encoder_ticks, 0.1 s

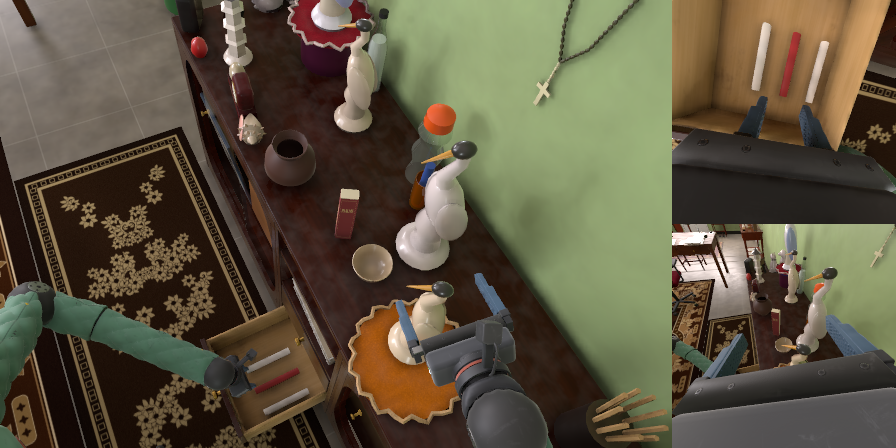R joints 99 93 -49 128 -73 62 1, 524 -436 1232, 81 45 -37, 55 -80 24, 110. L joints 47 28 -101 108 27 -63 -128, 499 -70 282, 24 -24 -94, -70 -72 1, 46. Torso joints 414. Camera 200 -327 1937, 48 9 -87, 31 -95 7
3170,3108,1494,3500,1214,2749,2056,110,2583,2362,899,3282,2351,1331,595,46,414

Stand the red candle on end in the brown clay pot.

3170,3108,1494,3500,1214,2748,2057,110,2560,2337,889,3217,2329,1371,584,46,413
